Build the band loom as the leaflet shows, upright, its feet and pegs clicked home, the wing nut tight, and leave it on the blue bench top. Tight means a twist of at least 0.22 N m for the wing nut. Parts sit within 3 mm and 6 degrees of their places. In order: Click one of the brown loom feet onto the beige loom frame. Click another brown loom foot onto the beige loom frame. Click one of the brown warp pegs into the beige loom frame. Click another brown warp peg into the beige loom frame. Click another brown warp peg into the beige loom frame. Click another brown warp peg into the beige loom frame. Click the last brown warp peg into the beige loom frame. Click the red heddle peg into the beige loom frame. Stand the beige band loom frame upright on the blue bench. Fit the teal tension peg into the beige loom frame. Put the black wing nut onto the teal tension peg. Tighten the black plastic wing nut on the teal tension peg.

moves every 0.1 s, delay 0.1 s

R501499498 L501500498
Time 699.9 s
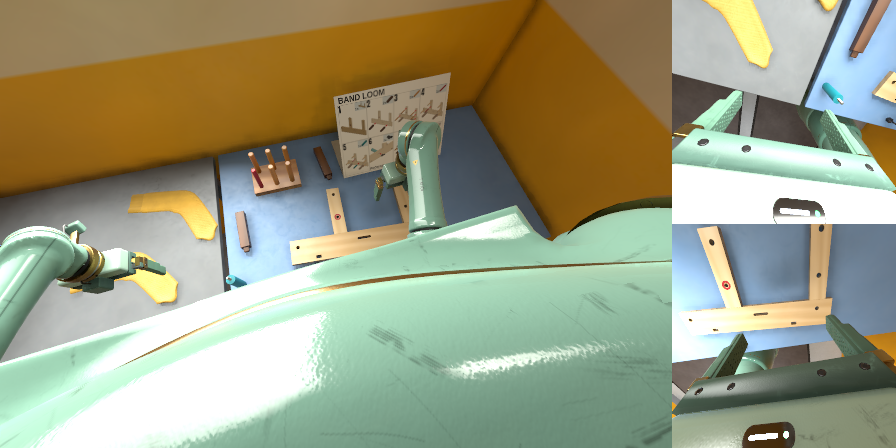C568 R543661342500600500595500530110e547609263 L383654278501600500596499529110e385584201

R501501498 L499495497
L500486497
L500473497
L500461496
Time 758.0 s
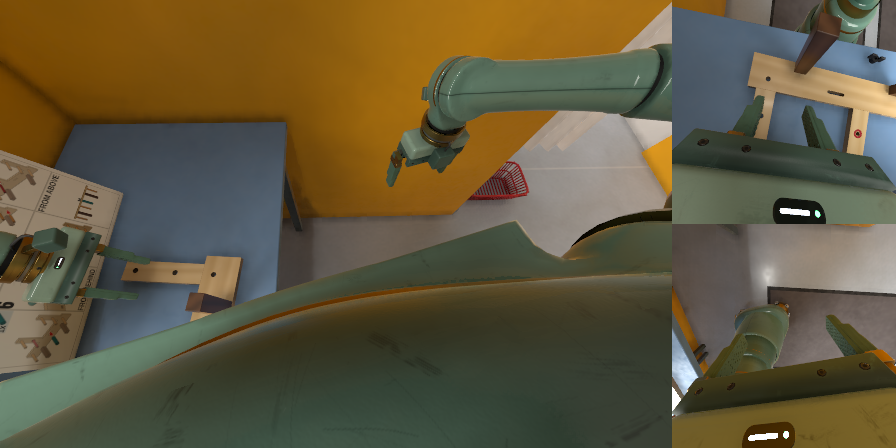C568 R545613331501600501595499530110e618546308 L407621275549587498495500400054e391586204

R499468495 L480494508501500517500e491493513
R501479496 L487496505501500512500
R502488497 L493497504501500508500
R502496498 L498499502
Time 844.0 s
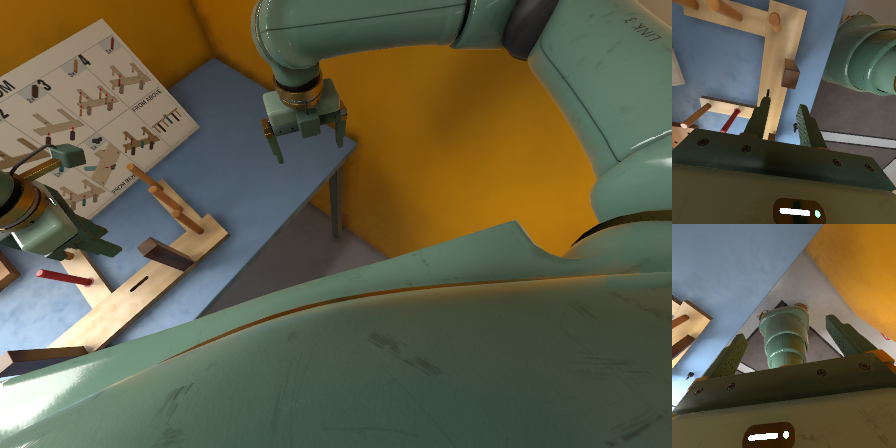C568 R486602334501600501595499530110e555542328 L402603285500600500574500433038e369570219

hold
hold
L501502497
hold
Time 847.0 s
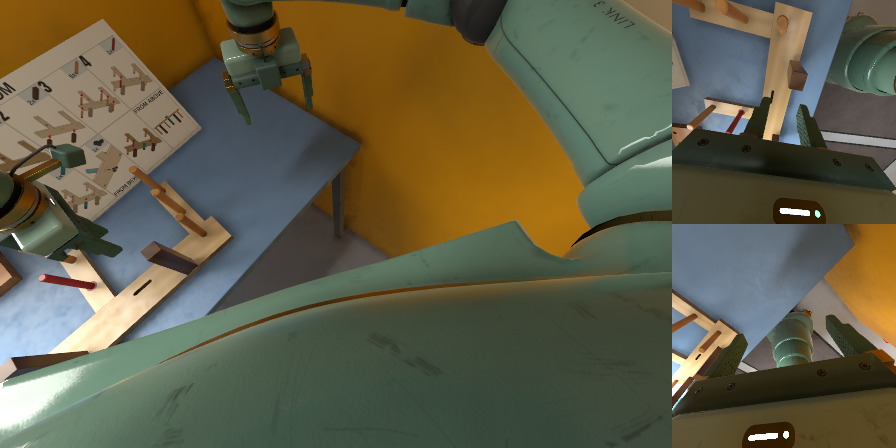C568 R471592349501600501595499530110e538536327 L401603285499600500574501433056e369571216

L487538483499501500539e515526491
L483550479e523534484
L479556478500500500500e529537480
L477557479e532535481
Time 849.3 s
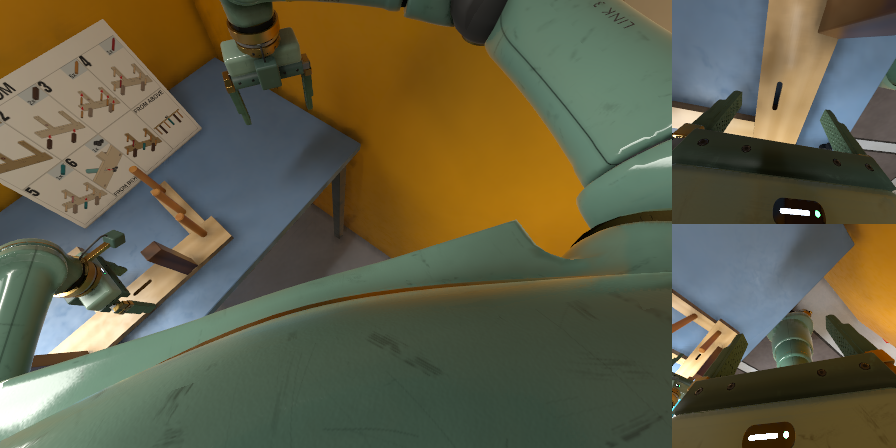C568 R471592349501600501595499530110e538536327 L385647271500600500574500433110e391593195

hold
hold
L500508498
L501516498501500499500
L501521497e511511511
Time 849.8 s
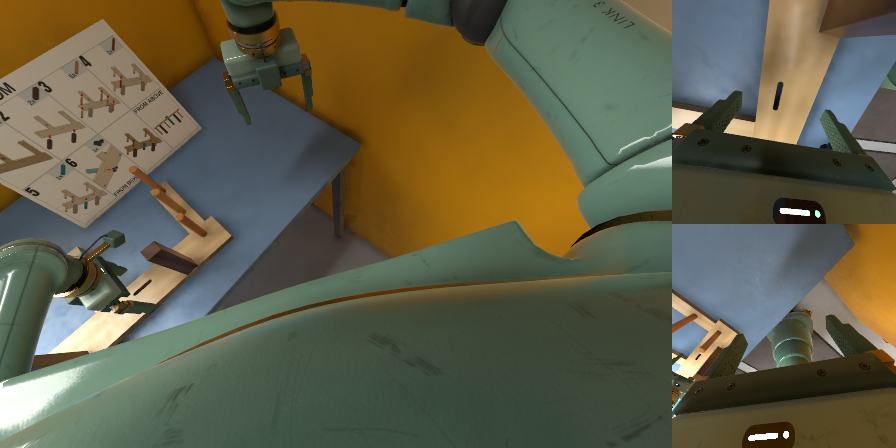C568 R471592349501600501595499530110e538536327 L385649271500600500575500433110e392594195

L501522497e511511512
L500518498e508509512
L499512499
L499507498
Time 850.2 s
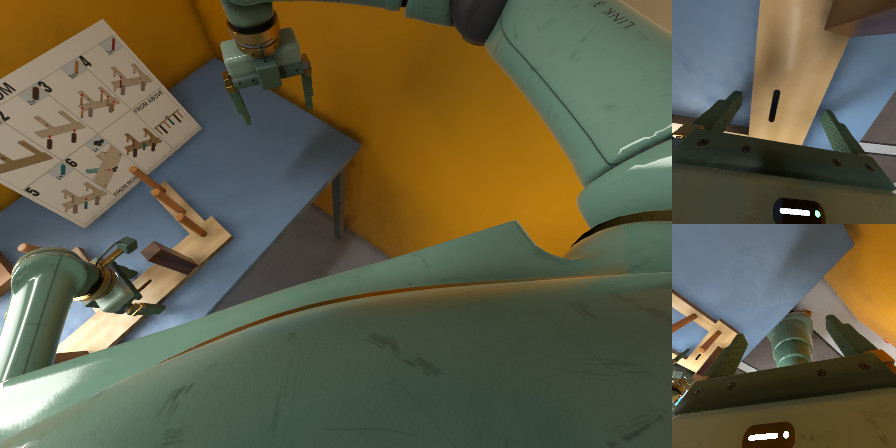C568 R471592349501600501595499530110e538536327 L386656271501600501574500433110e395596196

hold
hold
L499502499500500500492
hold
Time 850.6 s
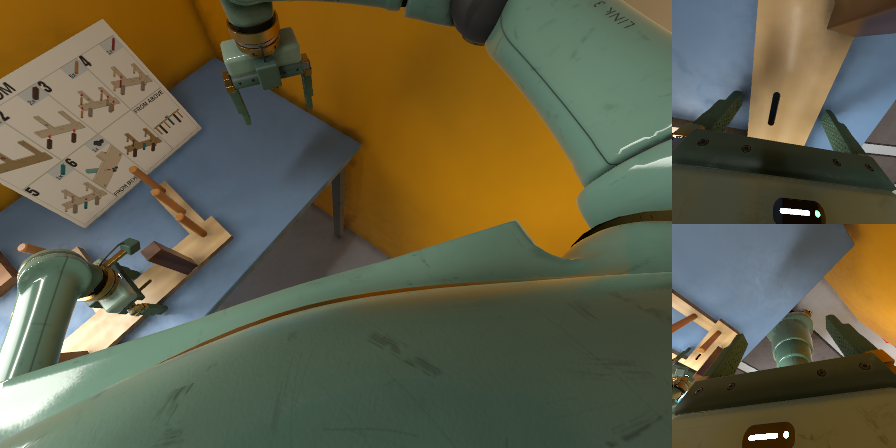C568 R471592349501600501595499530110e538536327 L386657271501600501574500433110e395597196

hold
hold
L499502498500500499460
L499502498500500499460
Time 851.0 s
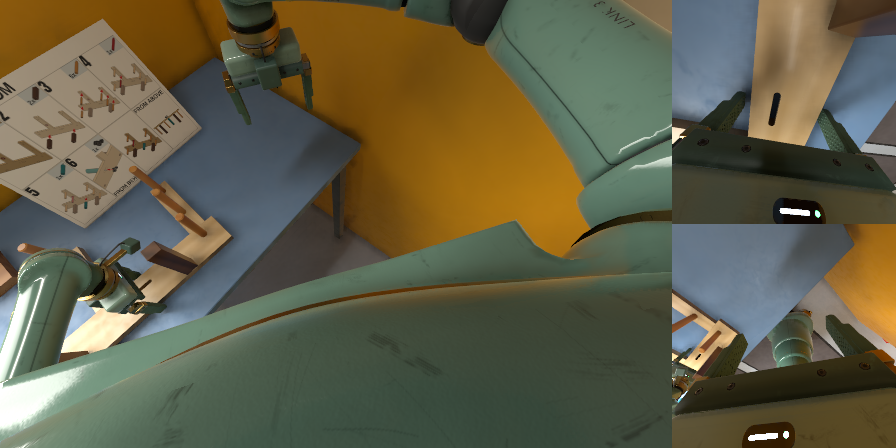C568 R471592349501600501595499530110e538536327 L386657271500600501574500433102e395597196

L499502498500500500490
L499501498500500500490
L499501498500500500490
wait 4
L499501499
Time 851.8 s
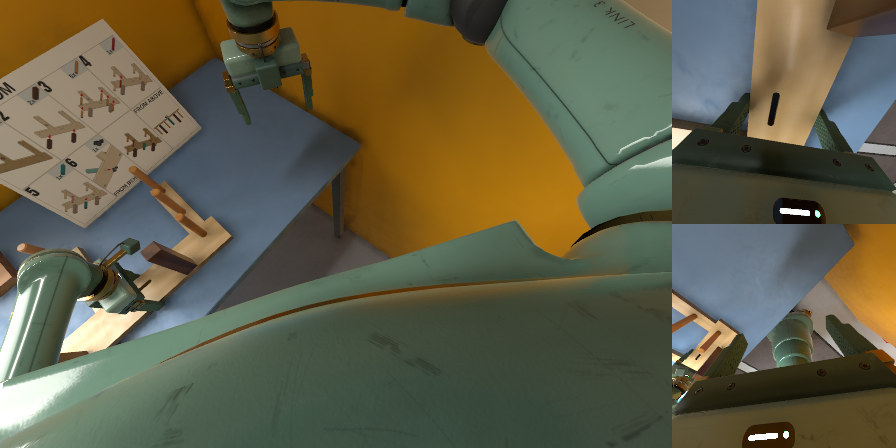C568 R471592349501600501595499530110e538536327 L386657271501600500574500433085e395597196

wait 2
L499492499
L499483499
L500475500501499501500
L505472501501496501500
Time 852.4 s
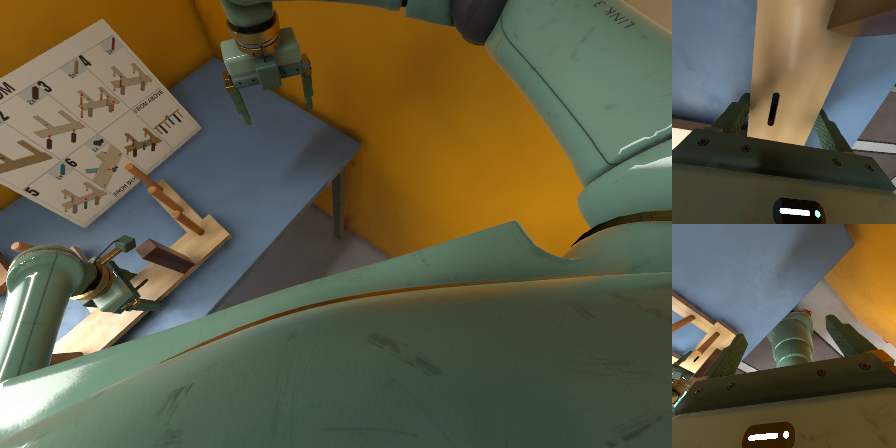C568 R471592349501600501595499530110e538536326 L386651271501600499575499434085e393595196

L515478504501490501500e502505515
L524488509501485501500
L533495513502480500500
L536498515502476500500
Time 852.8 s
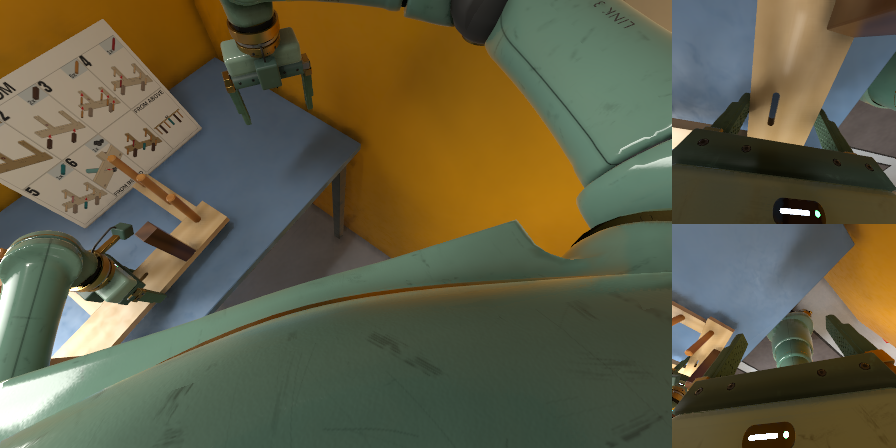C568 R471592349501600501595499530110e538536327 L396646274500600498589499454085e395597199

L535499517502475500500e523519530
L531499519502475501500
L524498520501470503490
L520498523500470502490
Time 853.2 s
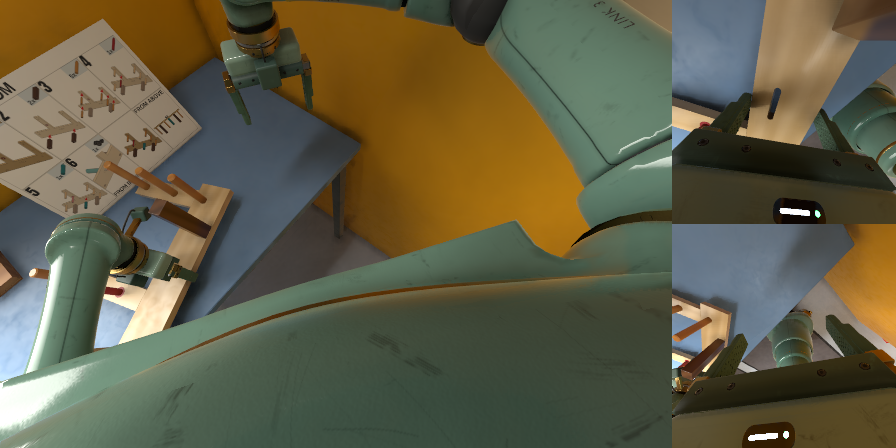C568 R471592349501600501595499530110e538536327 L407645282501600500598499482085e401602205

L512503526500470501460e526512543
L506506521500477501460
L503504509500488500460
L500502500501497500463
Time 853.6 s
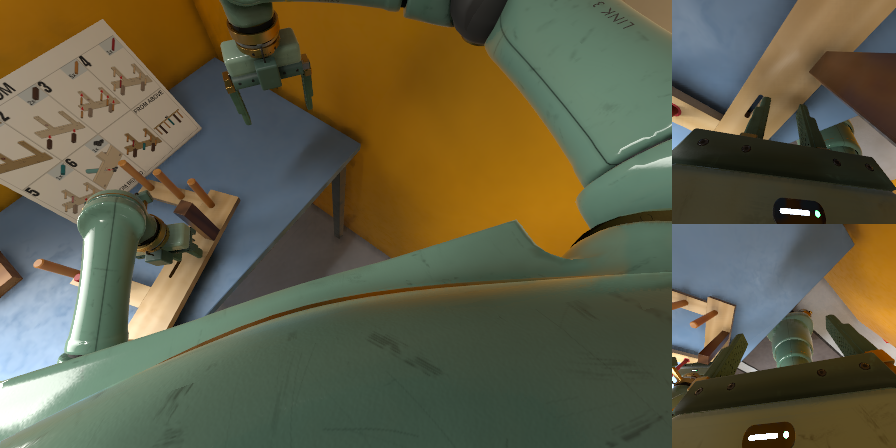C568 R471592349501600501595499530110e538536326 L413645292500600500598500518037e409606217

R499500497
L499502498500500500500
hold
hold
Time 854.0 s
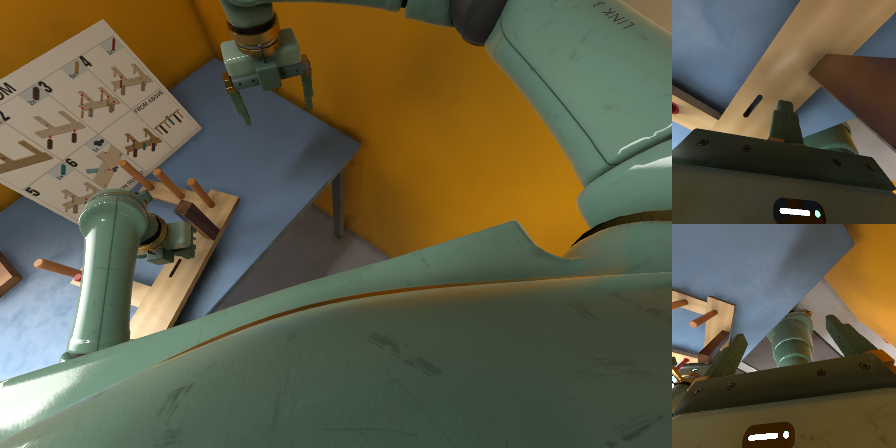C568 R471592349501600501595499530110e538537327 L413645292500600500598500518000e409606217

hold
R500500498 L500497496500503500500
L500492494499507500500
L501488492499512500500e490495512
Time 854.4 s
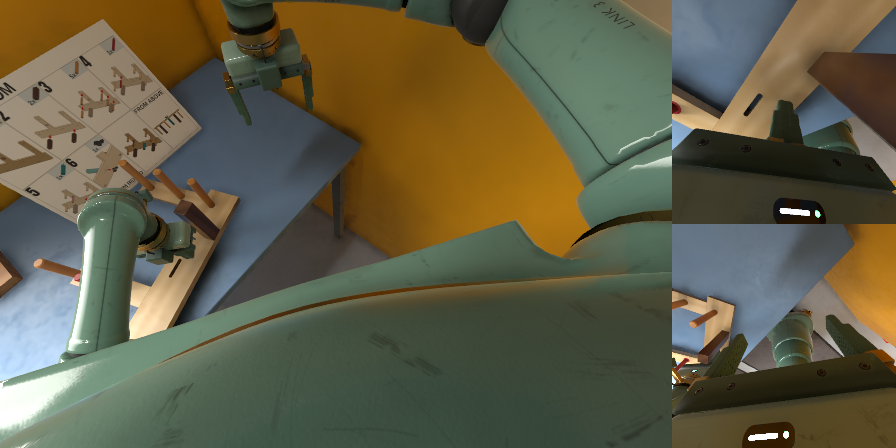C568 R471592349501600501595499530110e538537327 L413643291499600500599501514000e409606216

L502485490498514499500e479490512
L502485488498514499500e474486513
L501488490498512499500e475485515
L501493492498508499500e480487516
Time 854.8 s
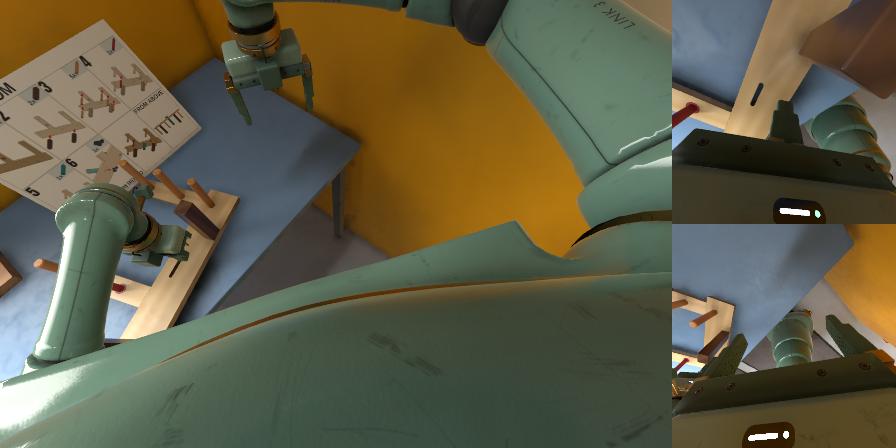C568 R471592349501600501595499530110e538537327 L414637288499600498600501496000e401602216

L500497494499505499500e487491517
hold
hold
R499500498 L499502498
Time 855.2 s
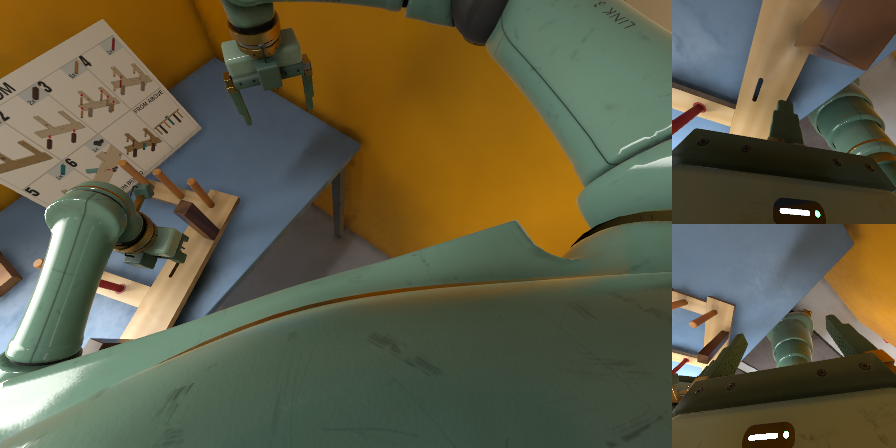C568 R471592349501600501595499530110e538536327 L414635286500600497599500490000e394598216

L499502498500500500500
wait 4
L499503499
hold
hold
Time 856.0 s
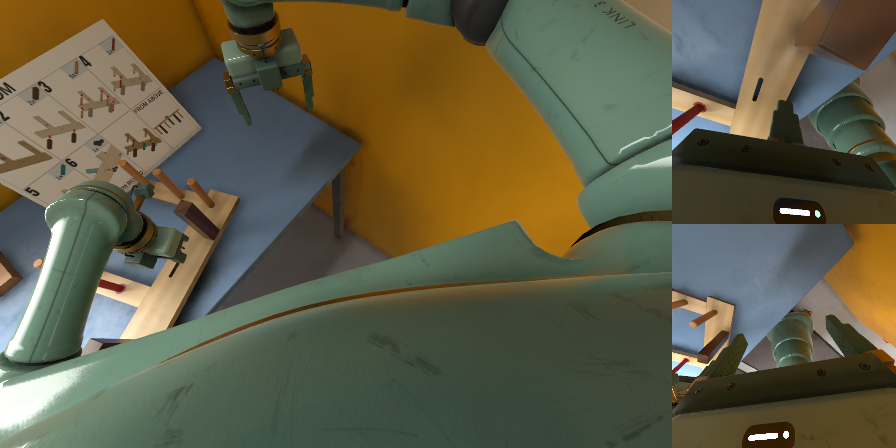C568 R471592348501600501595499530110e538536327 L414635286499600497599500489000e394598216

hold
Le494494517
Le480484519
Le472475522
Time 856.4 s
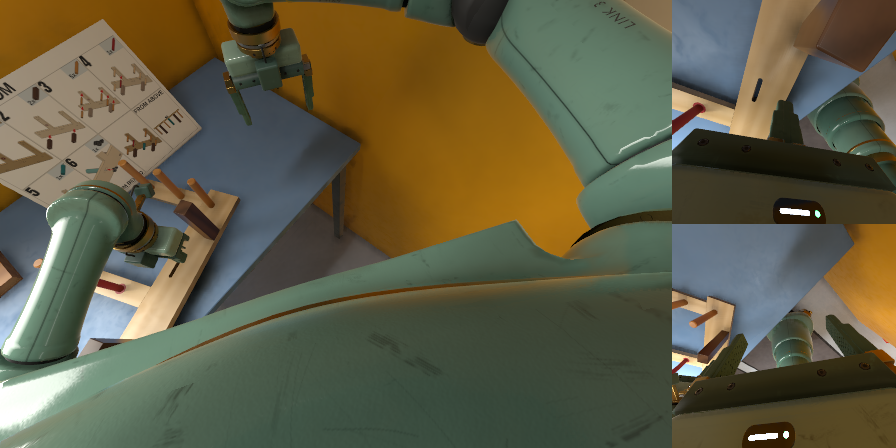C568 R471592348501600501595499530110e538537327 L415635286499600497599500489000e393597216

Le472472523
L498502498e476472525
Le479473526
Le483474526
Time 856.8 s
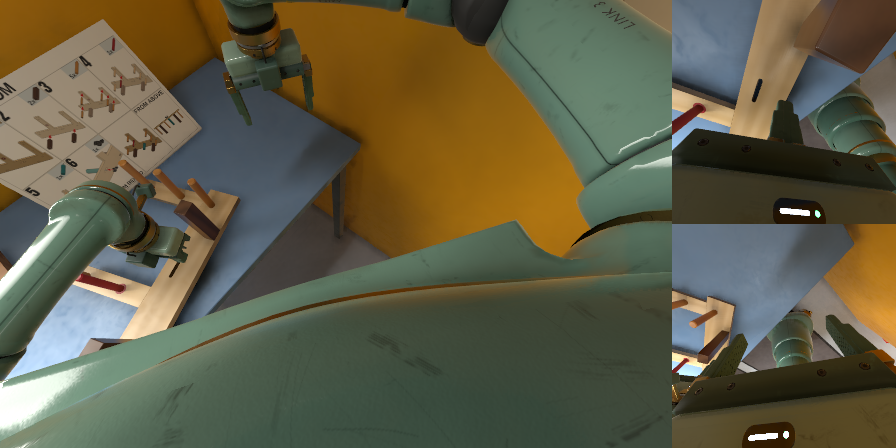C568 R471592348501600501595499530110e538537327 L415635287499600497599501489000e377582221

Le486475526
Le489476527
Le492478527
Le497486523
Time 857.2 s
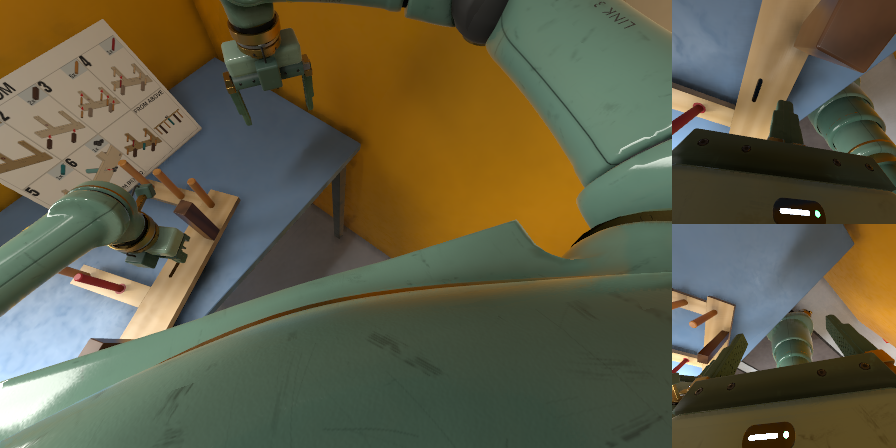C568 R471592348501600501595499530110e538536327 L414635286499600497599501490000e370570226

hold
hold
hold
L494504497500503499540
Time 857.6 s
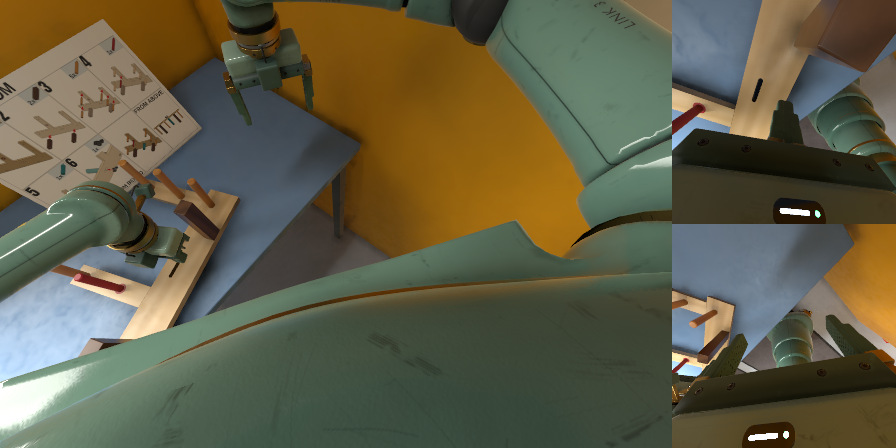C568 R471592348501600501595499530110e538536327 L414635286499600497599501489000e369568227

L488506495499506499540
L483508493498509499540
L481511492498511498540
L484514493499510498540
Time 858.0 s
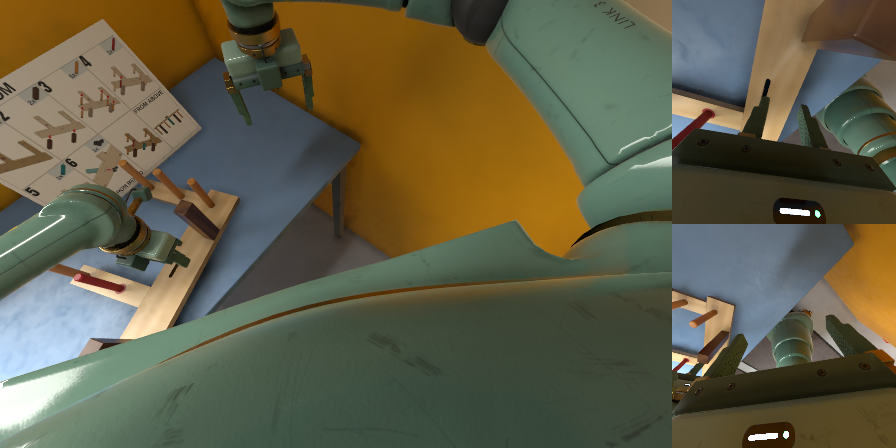C568 R471592348501600501595499530110e538536327 L409637285500600495598499479055e368567225

L489516495500506499540
L494514497500503500530
L497511498
hold
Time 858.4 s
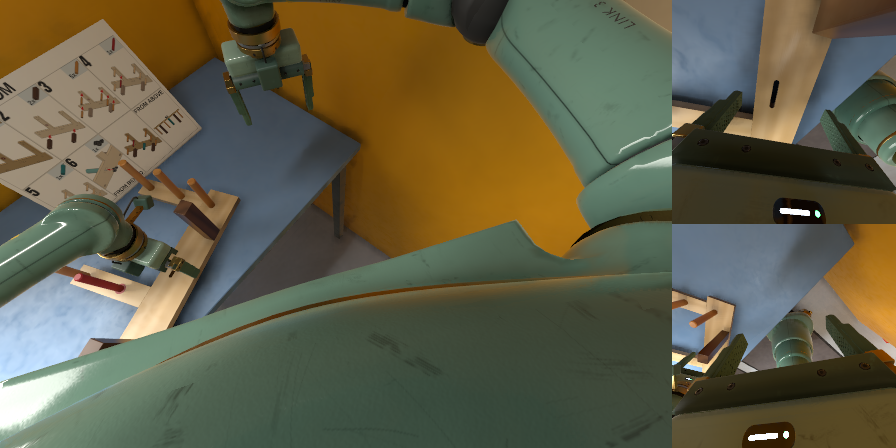C568 R471592348501600501595499530110e538536327 L406643284501600494596498471110e369568222

L499504498
hold
hold
hold
L499509498
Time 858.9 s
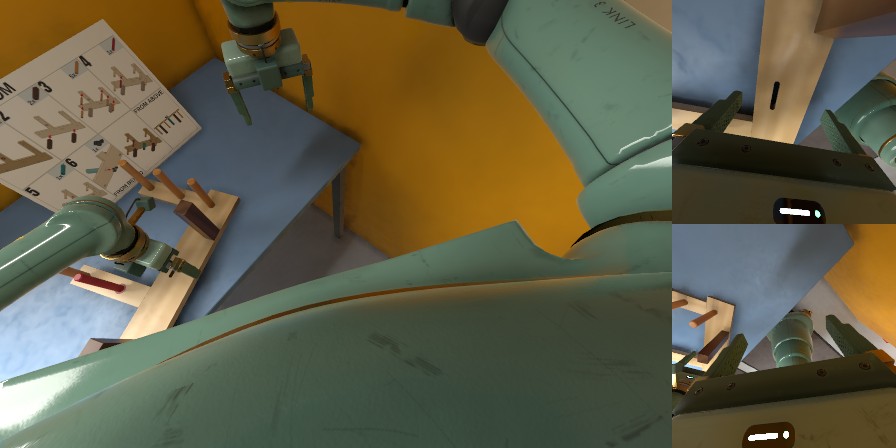C568 R471592348501600501595499530110e538536327 L406643284500600494596498471110e369568222

L499517497
L499522497500500501500
L498522497
L498518498
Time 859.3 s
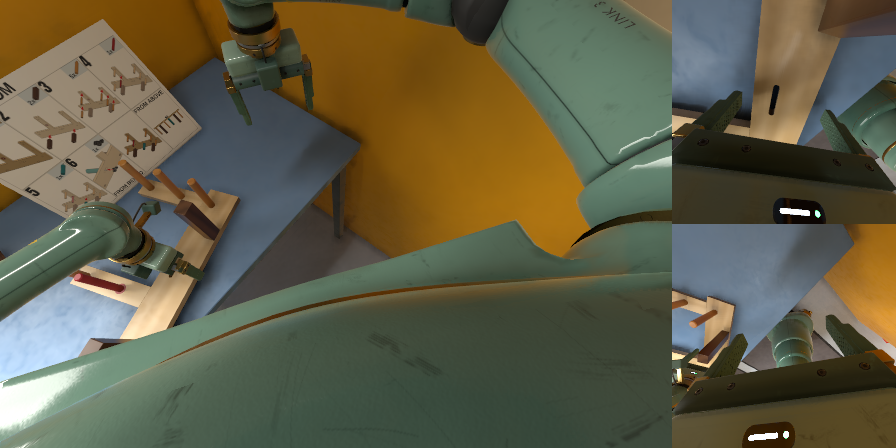C568 R471592348501600501595499530110e538536327 L406648283500600494596498471110e370571223

L498513498
hold
hold
hold
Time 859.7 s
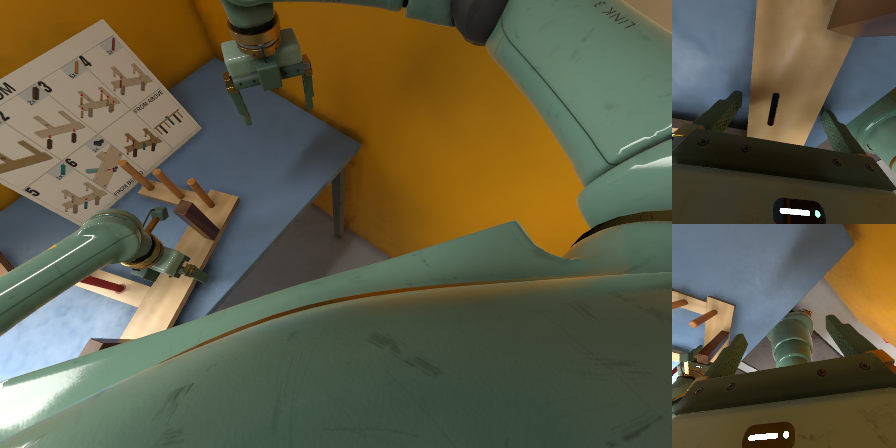C568 R471592348501600501595499530110e538536327 L405654283499600494596499471110e371573223

L499502498501500500492
hold
hold
hold
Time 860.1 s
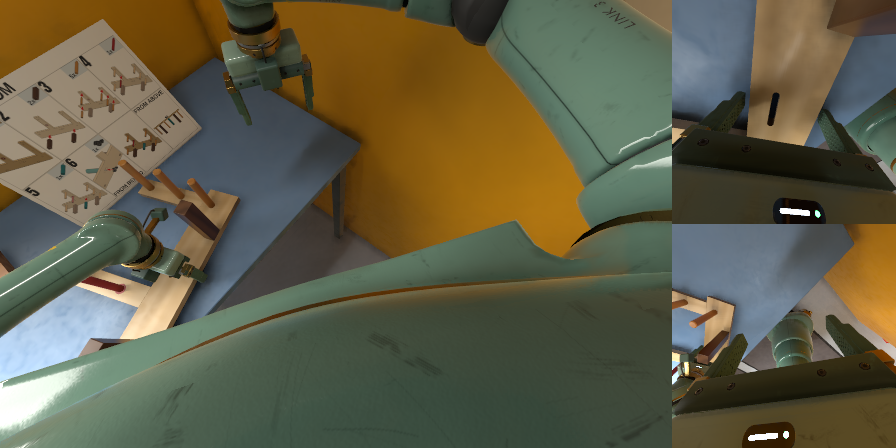C568 R471592348501600501595499530110e538536327 L405654283499600495596499471102e371573223

L499501499500499500460
L499501499500500500460
L499502499500500500490
L499501499500500500490
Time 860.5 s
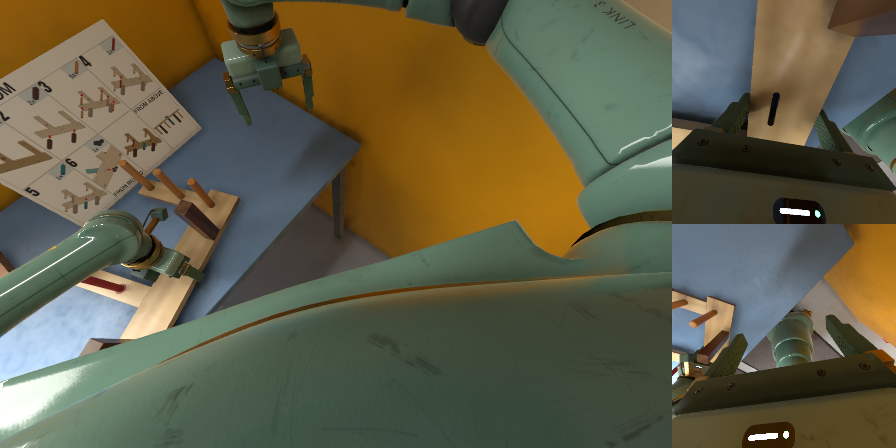C568 R471592348501600501595499530110e538536327 L405654283499600494596499471085e371573223

L499501498500500500490
hold
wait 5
L499491498
L500482499500499500500
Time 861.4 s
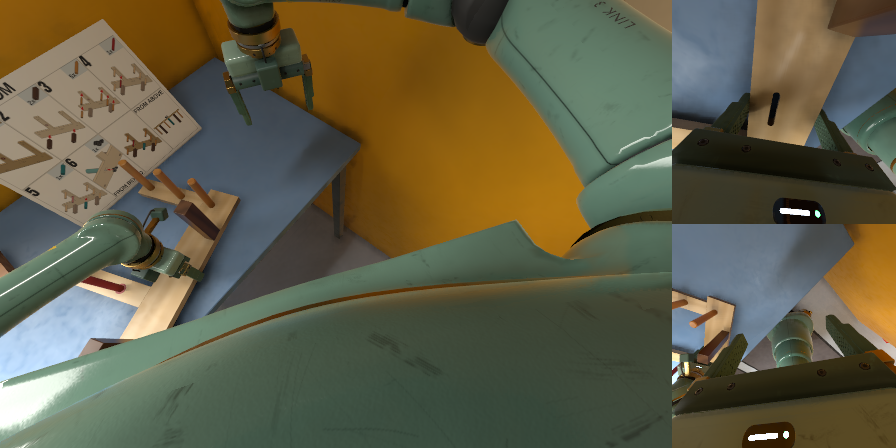C568 R471592348501600501595499530110e538536327 L406653282500600494596498471085e371573222

L502475505503495500500
L506473510505490501500
L511480514505484501500
L514489519503479501500
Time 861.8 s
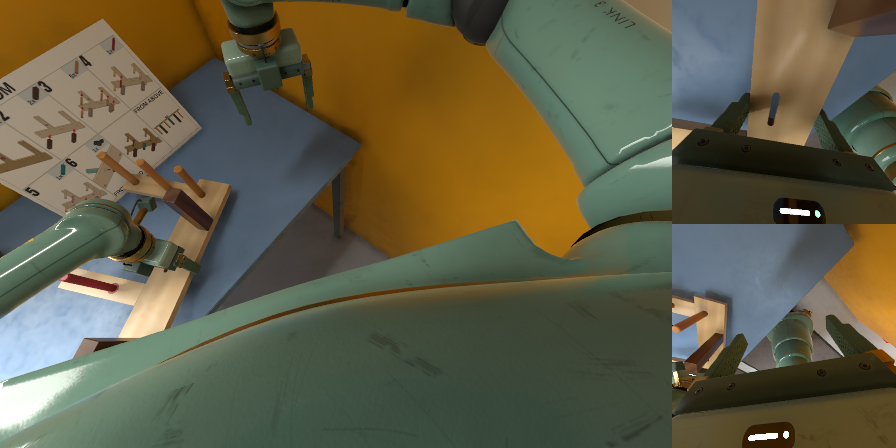C568 R472592348501600501595499530110e538536327 L408644285500600497598500483085e370570222

L515496521502477500500
L514498521502477501500
L511499521502477501500
L508499521501477501500
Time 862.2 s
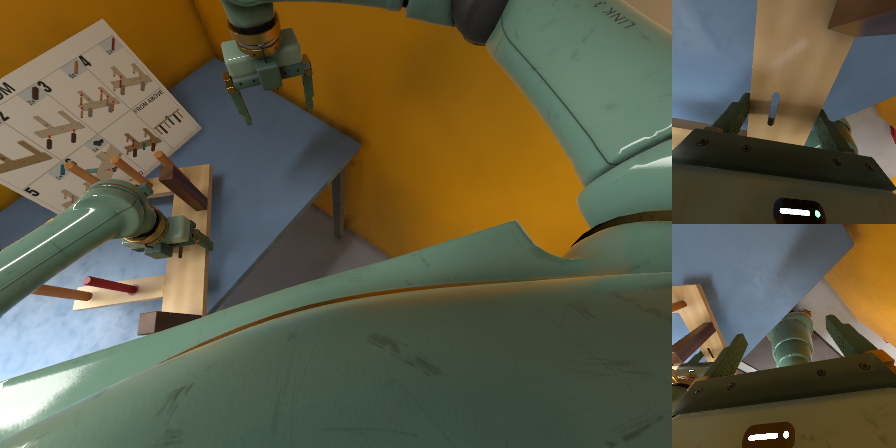C568 R472592348501600501595499530110e538536326 L414643295500600500598500520085e373573229

L503498522500477501500
L500498523500477501500
L496499523500477501500
L494499521500476501500
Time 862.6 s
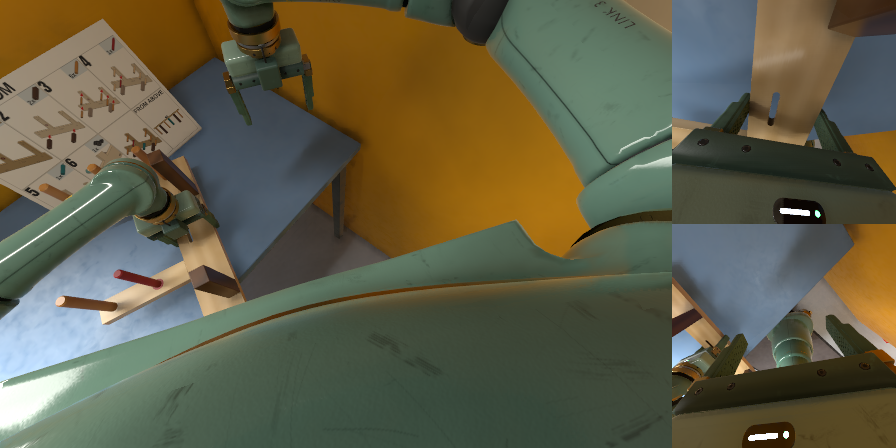C568 R471592348501600501595499530110e538536327 L415643306500600500582500558085e378576239

L492499520500476501500
L490499519501476501500
L489500518500477501500
L489500516500476500500
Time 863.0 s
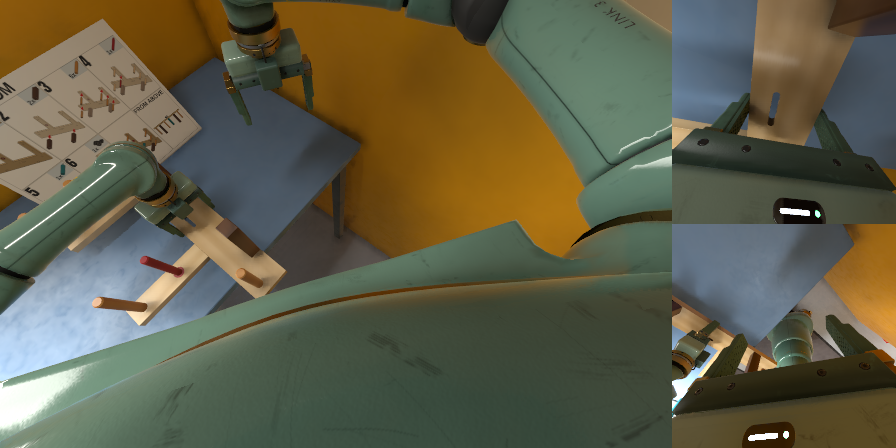C568 R472592348501600501595499530110e538536327 L411643315500600501554499584085e381577245

L488501514499476500500
L487501512499476501500
L486501510500477501500
L486501509500477501500
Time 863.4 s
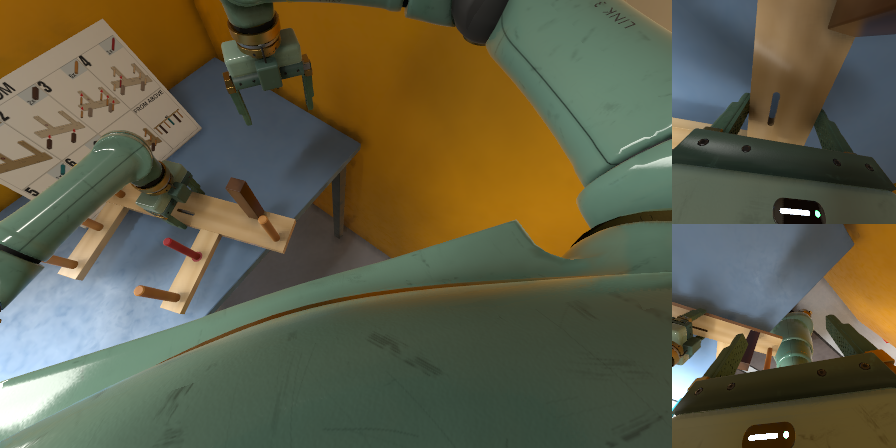C568 R472592348501600501595499530110e538536326 L407644321500600500523500597085e383577248

L486501507499476500500
L486501506499476500500
L486502504499476500500
L486502502500476500500
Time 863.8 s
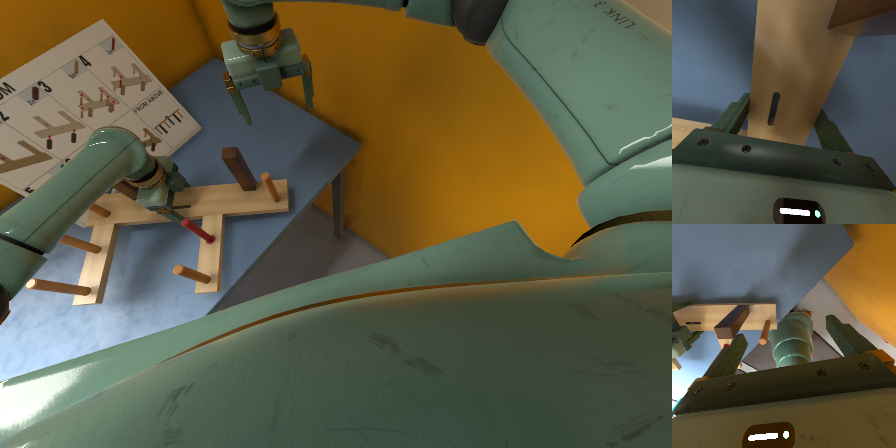C568 R472592348501600501595499530110e538536326 L401646325499600501485499599085e384577251

L485501502500476499500
L485502501499477499500
L485503501499477499500
L486504500499476500500
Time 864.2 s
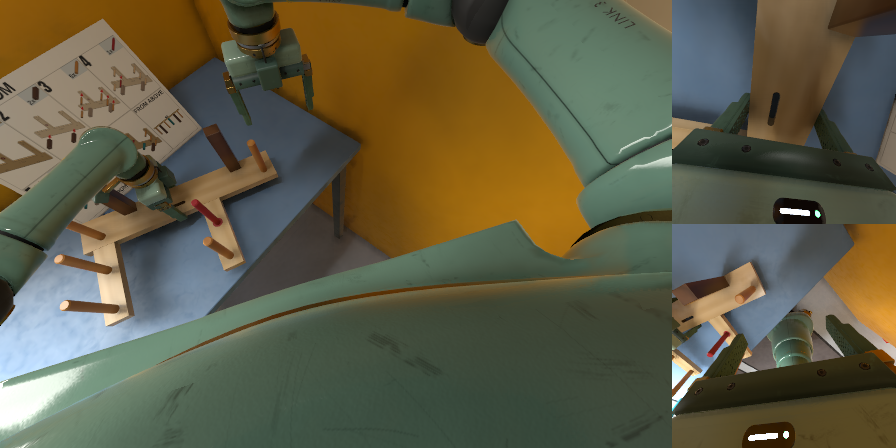C568 R472592348501600501595499530110e539536327 L395648327499600500450499586085e385577252

L486504500500478499500
L488504499500481499500
L491508498500487499500
L496511498499492499500
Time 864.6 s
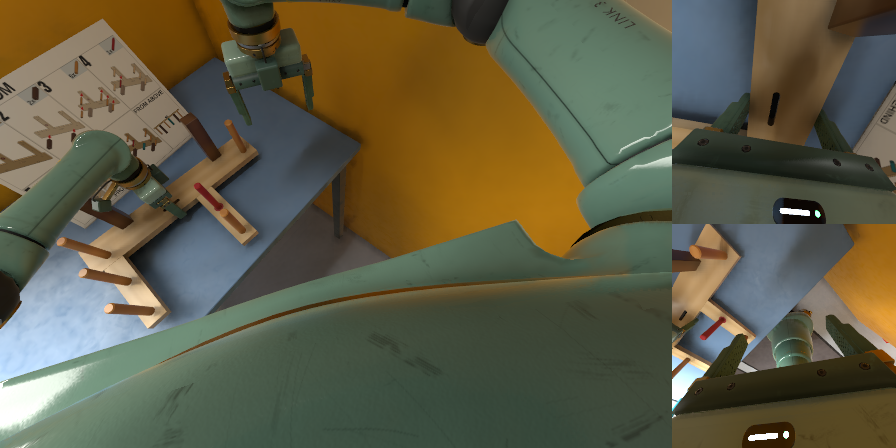C568 R472592348501600501595499530110e539536327 L389651327499600501424499565085e386577253

L498511497
L500508497
L500506497
L501505497
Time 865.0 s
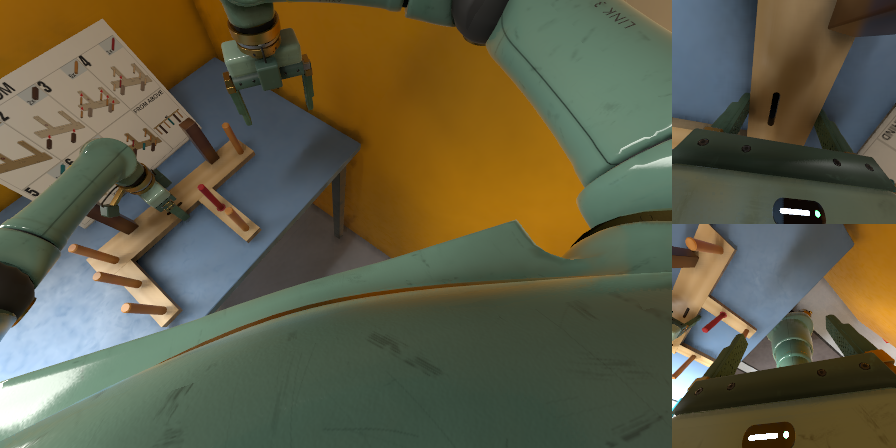C568 R472592348501600501595499530110e539536327 L389656327500600500422500563085e389579255

hold
L500502498500499501500
hold
hold
L500497498500501500500
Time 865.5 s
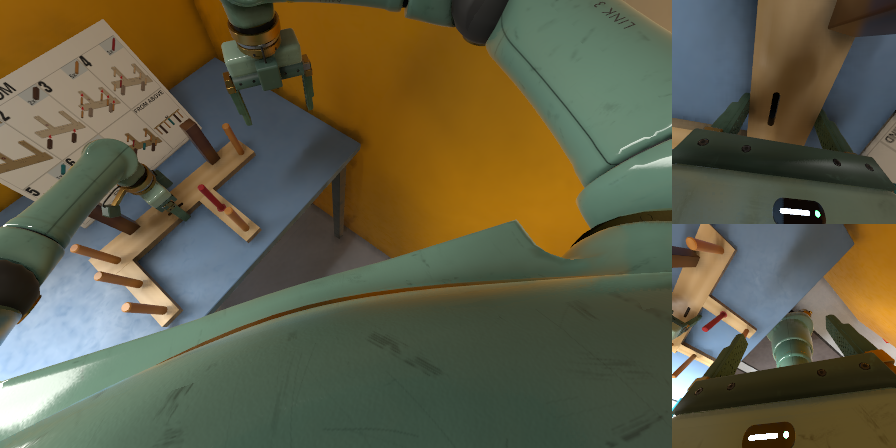C568 R471592349501600501595499530110e538537327 L388657328500600500422500562085e390579255

hold
L500497498500500500500
L500498498
hold
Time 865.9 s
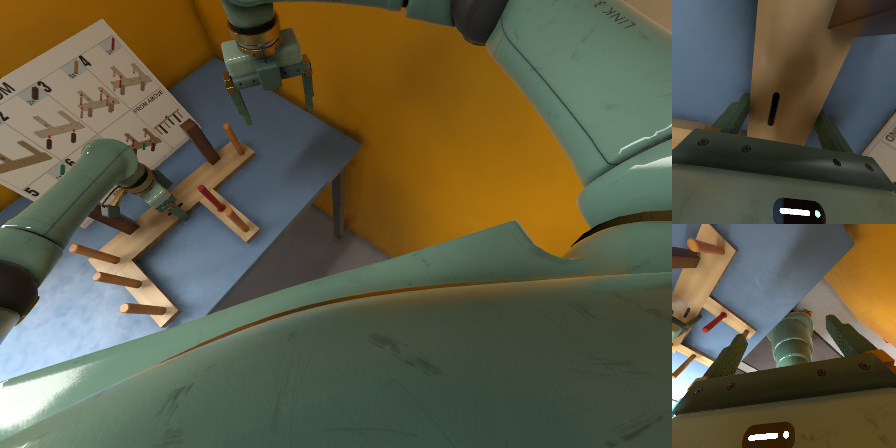C568 R472592348501600501595499530110e539536326 L389656327500600500422500563085e389579255

hold
hold
L500501498500499500525
hold
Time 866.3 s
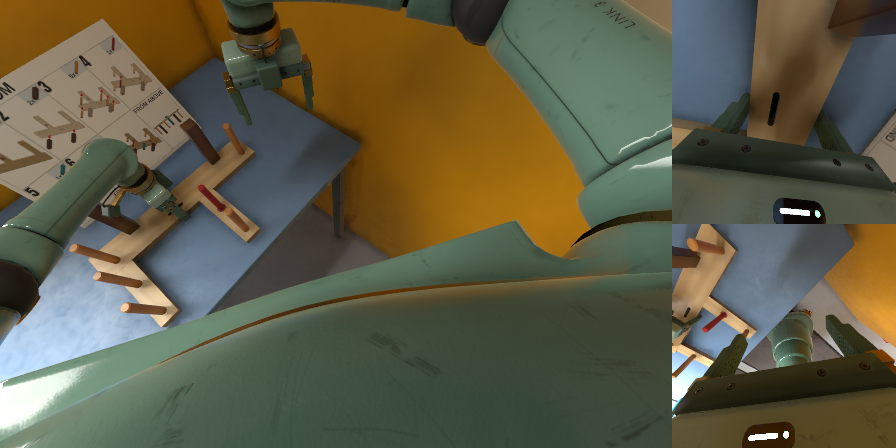C568 R472592348501600501595499530110e538536327 L389657328500600500422500563097e390579255

L500500497
L499501497
hold
hold
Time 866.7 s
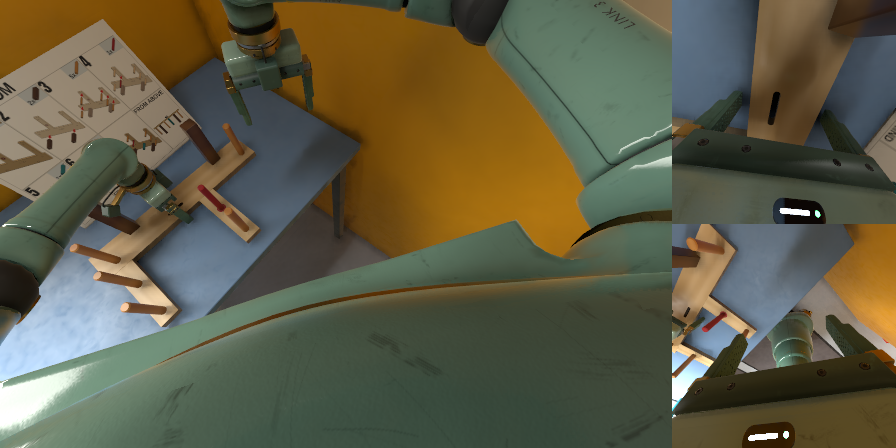C568 R471592348501600501595499530110e538536327 L388656328500600500422500562110e390579255

hold
hold
L501491498
L501481498500501500500e509504506
L500475498499509500500e509504505
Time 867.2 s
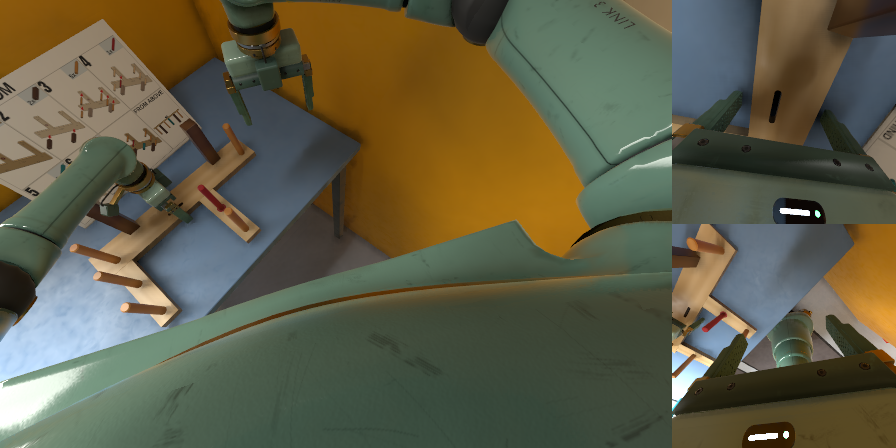C568 R471592348501600501595499530110e538536327 L389654328500600500422500563110e389578255

L500475496498518501462
L498477495498529504500
L497482494497537506500
L498486492496541506500
